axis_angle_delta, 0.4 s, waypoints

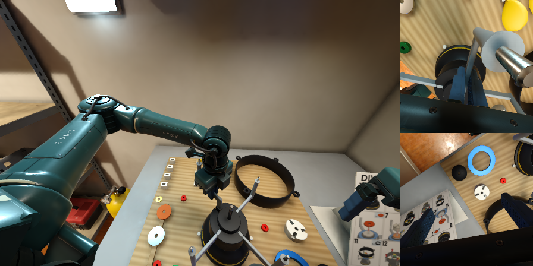R 352 -261 293, 0 0 -100, 0 100 0, 110. L 368 85 185, 0 0 -100, 88 -47 0, 7. Base. Camera 113 32 581, 79 30 -54, 35 -94 0

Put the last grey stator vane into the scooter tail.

right position: 0.0 0.0 0.0
left position: 0.1 0.2 -1.6; rotation: 0.06 0.15 -0.99 0.9; gripper: 0.0
base: 0.0 0.0 0.0
